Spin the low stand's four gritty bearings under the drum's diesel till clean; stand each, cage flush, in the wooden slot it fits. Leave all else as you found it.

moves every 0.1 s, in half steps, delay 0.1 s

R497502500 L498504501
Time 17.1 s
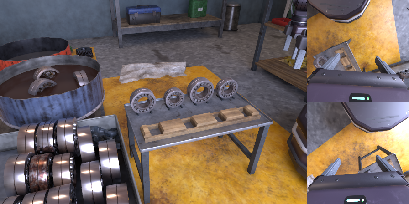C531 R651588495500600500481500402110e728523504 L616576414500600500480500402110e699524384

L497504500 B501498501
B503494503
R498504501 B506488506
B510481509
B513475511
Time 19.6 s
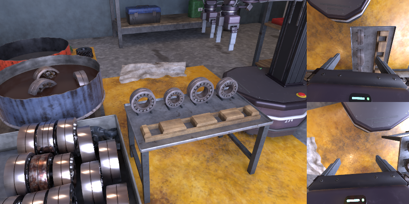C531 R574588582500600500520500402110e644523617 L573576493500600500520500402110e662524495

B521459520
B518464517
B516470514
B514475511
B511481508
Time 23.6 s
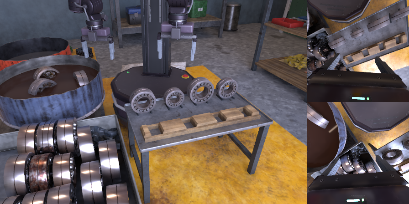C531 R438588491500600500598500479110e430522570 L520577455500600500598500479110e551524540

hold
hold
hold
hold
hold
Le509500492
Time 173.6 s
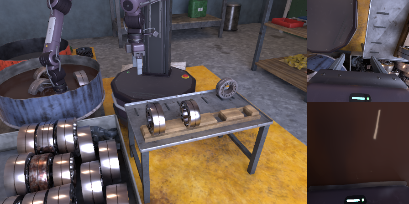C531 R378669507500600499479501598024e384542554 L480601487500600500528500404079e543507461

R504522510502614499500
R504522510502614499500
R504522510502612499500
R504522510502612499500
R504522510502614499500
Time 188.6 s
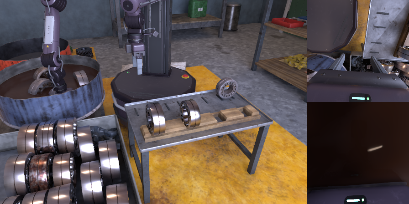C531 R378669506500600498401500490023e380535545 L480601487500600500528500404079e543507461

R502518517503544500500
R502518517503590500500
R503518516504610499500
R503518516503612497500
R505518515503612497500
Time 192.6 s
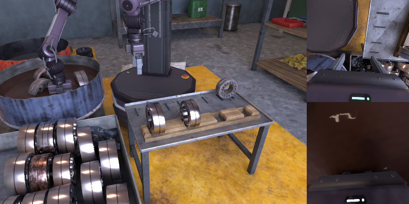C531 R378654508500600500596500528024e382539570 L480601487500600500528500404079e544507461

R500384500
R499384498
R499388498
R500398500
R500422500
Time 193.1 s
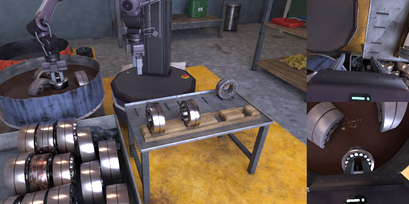C531 R378624508500600500596500528024e373522575 L480601487500600500528500404079e544507461

R500446500
R501468502
R500482500498500501500
hold
hold
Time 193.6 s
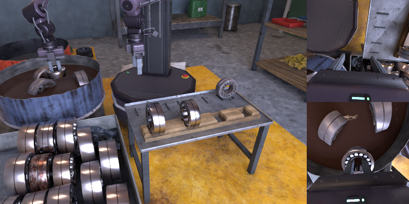C531 R378614508500600500596500528024e371516576 L480601487500600500528500404079e544507461

hold
hold
hold
hold
hold
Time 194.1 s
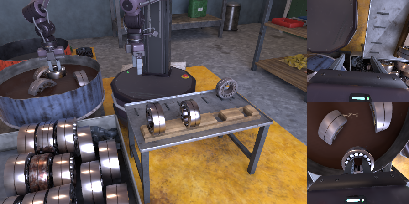C531 R378614508500600500596500528024e371516576 L480601487500600500528500404079e544507461

hold
hold
hold
hold
hold
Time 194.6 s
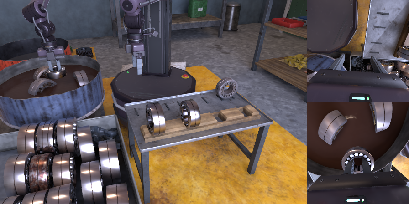C531 R378614508500600500596500528024e371516576 L480601487500600500528500404079e544507461

hold
hold
hold
hold
hold
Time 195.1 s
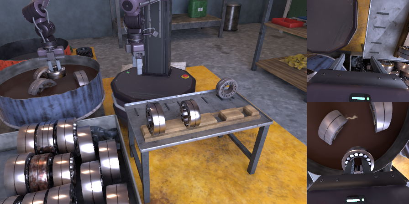C531 R378614508500600500596500528024e371516576 L480601487500600500528500404079e544507461

hold
hold
hold
hold
hold
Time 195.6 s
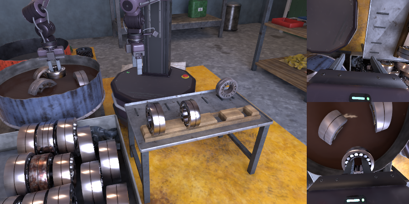C531 R378615508500600500596500528024e371516576 L480601487500600500528500404079e544507461

hold
hold
hold
hold
hold
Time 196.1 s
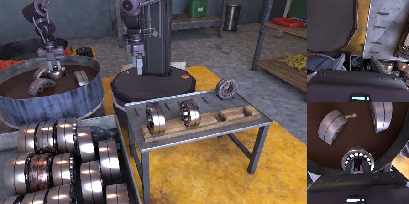C531 R378615508500600500596500528024e371516576 L480601487500600500528500404079e544507461

hold
hold
hold
hold
hold
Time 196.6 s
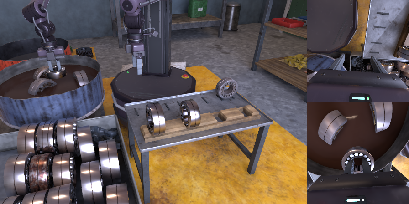C531 R378615508500600500596500528024e371516576 L480601487500600500528500404079e544507461

hold
hold
hold
R519492494493500498500e493478504
R536490487483500496500e492466512
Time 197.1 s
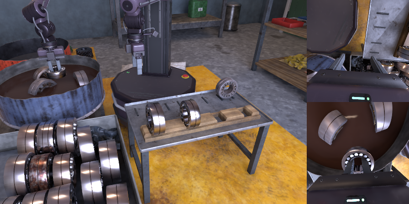C531 R378615508500600499596500528024e370515576 L480601487500600500528500404079e544507461

R557486480475500493500 L501502502
R571484475468500491500
R581484472464500489500
R583482470464500489500
R580482470462500490500
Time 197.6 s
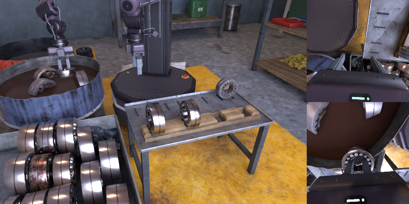C531 R396612502508596473596500528024e372511586 L480602487500600500528500404079e543508461

R580482470461500489500
R580484470461500489500
R580486470461500489500
R580486473461500489500
R576488474461500489500
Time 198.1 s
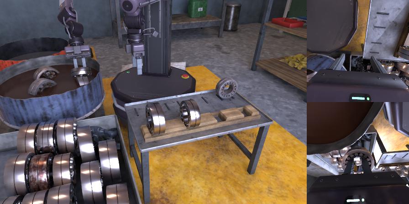C531 R417609494517580442596500528023e384521600 L480602487500600500528500404079e543507461

R573490474461500489500
R570492477461500489500
R571492478461500489500
R571492478463500487500
R571494478463500487500
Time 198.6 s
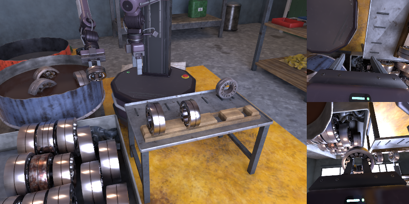C531 R436609487524553419596500528023e400534605 L480602487500600500528500404079e543508461

R568496478461500489500
R569496479461500489500
R569496479461500489500
R569496482461500489500
R569496485464498489500
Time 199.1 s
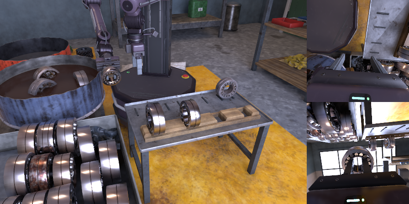C531 R454609482527520406596500528023e416547602 L480602487500600500528500404079e543508461

R570494495471498491500
R569494503479500494500
R571496512
R570498516
R560498517
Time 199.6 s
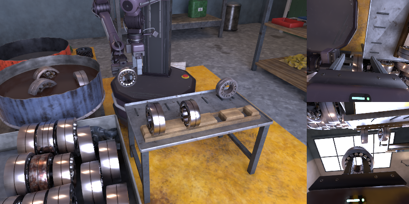C531 R473608482528501404596500528023e427553598 L480602487500600500528500404079e543508461

R546498513 L500502500500500500460
R525496507 L500502500500500500460
L501502502500500500460
R501498502
R501498502
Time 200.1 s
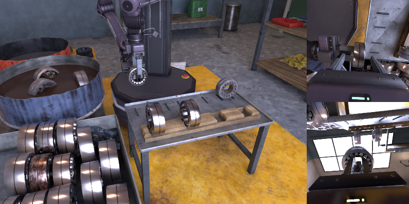C531 R480608484528501404596500528023e430554599 L480602487500600500528500404077e543508461

L500500500500500500460
L500500500500500500460
L500500500498500501460
L501502502
L500502503500500500500
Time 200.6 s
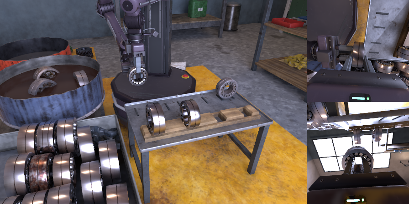C531 R481608484528501404596500528023e430553599 L480602486500600500528500404033e544507461

L500502503
hold
hold
hold
hold
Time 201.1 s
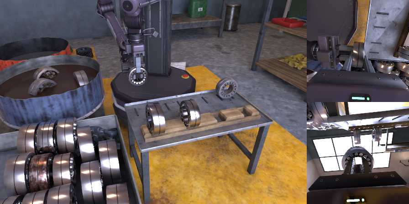C531 R480608484528500404596500528024e430554599 L480602486500600500528500404033e543508461

hold
hold
hold
hold
hold
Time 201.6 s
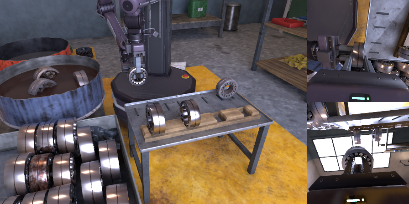C531 R481608484528500404596500528024e430554599 L480602486500600500528500404033e543508461

hold
hold
hold
hold
hold
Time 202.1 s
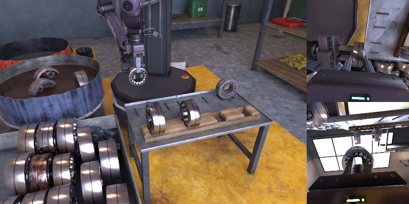C531 R481608484528500404596500528024e430554599 L480602486500600500528500404033e543508461

hold
hold
hold
hold
hold
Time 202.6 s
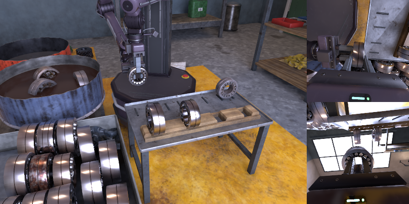C531 R481608484528500404596500528024e430554599 L480602486500600500528500404033e543508461

hold
hold
hold
hold
hold
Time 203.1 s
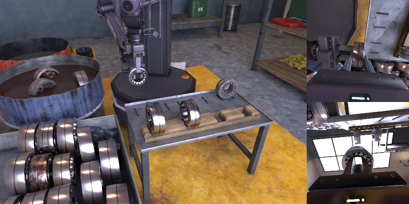C531 R481608484528500404596500528024e430554599 L480602486500600500528500404033e543508461

hold
hold
hold
R502498499499500498490
R502498499499500498490
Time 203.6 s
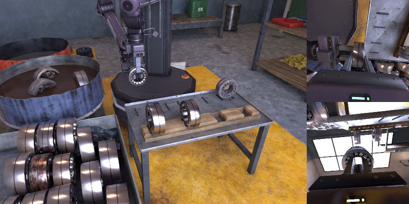C531 R481608484528501404596500528024e430554599 L480602486500600500528500404033e543508461

R502498499500500500490
R499498498500500500490
R500504503500500500487
hold
hold
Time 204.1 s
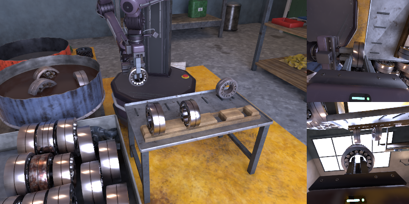C531 R481608484528500404596500528014e430554599 L480603487500600500528500404033e543508462

hold
R500504506
R492502528
R484500551
R483498560
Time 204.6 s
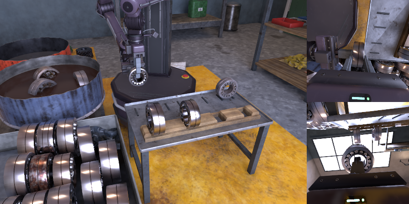C531 R480608486528500404596500528000e429553600 L480603487500600500528500404033e543508462

R483496554 L503494500
R489498533 L520494496500494500500e513474494
L544494486500484500500e530462492
L570496477500476500500e566466493
R503502500 L589496471500468500500
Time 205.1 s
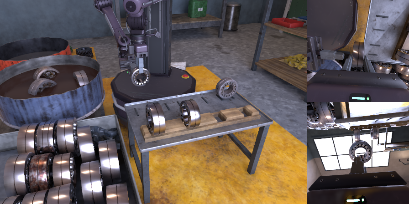C531 R476607497528500404596500528000e426547606 L484602485500600500534500406033e547504461

L600496469499464498500
L604494468499464498500
L603496466500464500500
L602496467500462500500
L602498467500462500500
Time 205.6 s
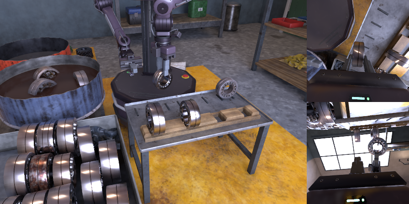C531 R477607497528500404596500528000e426547606 L513602475500600500565500424033e582501467

L602500467499462498500
L599500470499464498500
L594500471500464500500
L591502471500462500500
L589502471499462498500
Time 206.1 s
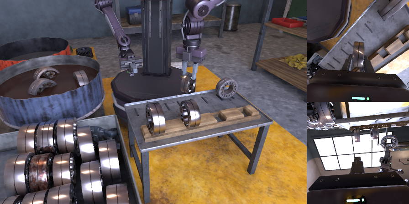C531 R477607497528500404596500528000e426547606 L538603468500600500586500448033e601499481

L589502471499462498500
L587504472500462500500e538484549
L587504472500462500500
L587504472499464498500
L587504472499464498500
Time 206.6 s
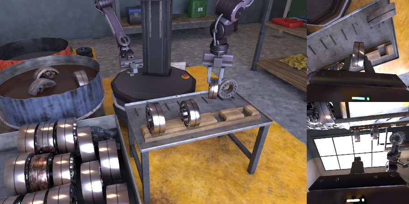C531 R477607497528500404596500528000e426547606 L565606459500600500599500486033e614496497

L587504472500462500500
L586502471499462498500
L584504475500464497500
L567508479499470498500
L548512485500478500500
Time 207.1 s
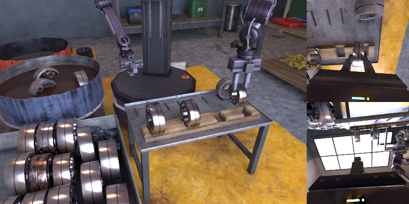C531 R477607497528500404596500528000e426547606 L587609452500600500598500518033e617496503

L526526493500488500500
L510538496
L501538502
L500526500e491504484
L498522501e491500484
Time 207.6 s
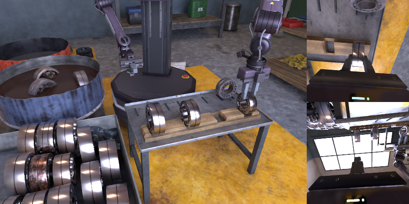C531 R477607497528500404596500528000e426547606 L594618449500600500596500528033e615498500

L498520501
L500512500
hold
hold
hold
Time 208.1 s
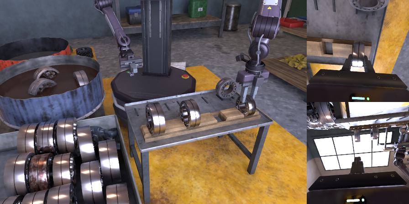C531 R477607497528500404596500528000e426547606 L594621450500600500596500528033e614499497

L500510500499500498540
L500510500499500498540
L500510500499500498540
L500510500499500498540
L500510500499500498540
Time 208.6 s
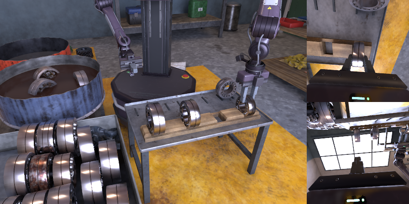C531 R477607497528500404596500528000e426548606 L594621449500600500596500528037e614499497

L500506503500500500532
hold
hold
L500496503
L500478503
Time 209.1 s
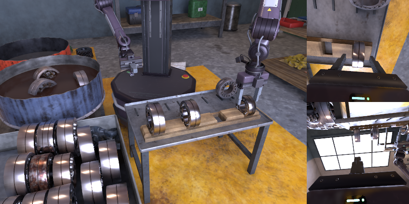C531 R477607497528500404596500528000e426547606 L594622449500600500596500528076e614499497

L498456501
L500446506500506500500
L498444513500514500500
L494454524500524500500
L493466532500534500500
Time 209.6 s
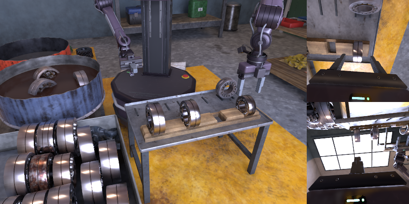C531 R477607497528500404596500528000e426547606 L593610451500600500598500521076e618495506

L492478536502538499500
L492484539502538499500
L492490536500538500500
L492496533500538500500
L493502532500538500500
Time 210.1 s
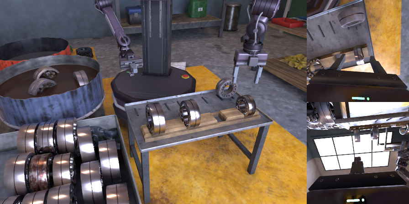C531 R477607497528500404596500528000e426547606 L591604461500600500599500486076e622494514

L493504535500538500500
L492506536500538500500
L492506536500538500500
L493504535500538500500
L493504535500538500500
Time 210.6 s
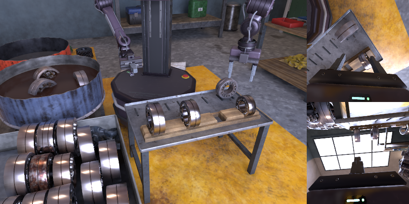C531 R477607497528500404596500528000e426547606 L590605470500600500587500451076e623493521

L492504536500538500500
L492506536500538500500
L493506535500538500500
L493506535500538500500e502498530
L492504536500538500500
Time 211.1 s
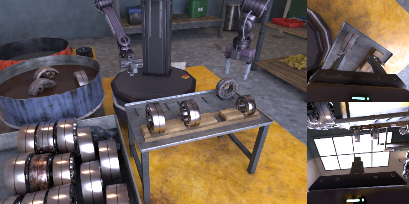C531 R477607497528500404596500528000e426547606 L588607480500600500563500423076e624492526

L492504536500536500500
L493506535500536500500
L492506531500534500500
L495504525500526500500
L496502517500516500500
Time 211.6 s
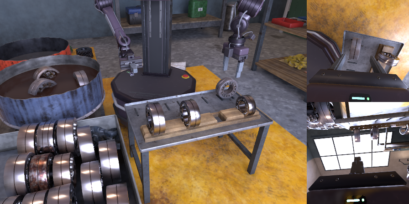C531 R477607497528500404596500528000e426547606 L586607488500600500537500407076e624491531

L498502510500510500500
hold
hold
L498502501
hold
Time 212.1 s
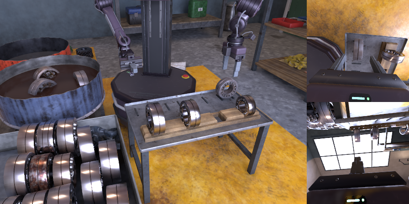C531 R477607497528500404596500528000e426547606 L586608490500600500528500404076e624490532

hold
hold
hold
hold
L497500500
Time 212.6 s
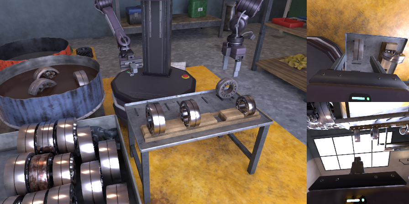C531 R477607497528500404596500528000e426547606 L586608491500600500529500404076e624490532

hold
hold
hold
L500518500
L500536500
